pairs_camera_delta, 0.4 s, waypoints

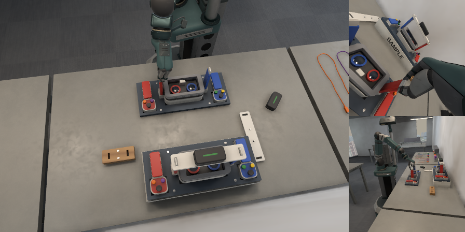R -50 -148 771, -25 43 87, 19 90 -39, 9, tips 16 30 125, 16 63 126, 6 45 65. Base. Camera 826, 3 -39 -92

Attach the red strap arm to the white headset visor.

position x=+0 y=-1 z=-3 rotation rx=+0.0 ry=+0.0 rz=+0.0 grip=-9 thumb thumb_x=-1 thumb_y=+3 thumb_z=-1 index index_x=+0 index_y=-4 index_z=-1 middle middle_x=+0 middle_y=-1 middle_z=+3 | base forward=+0 left=+0 turn_left=+0.0
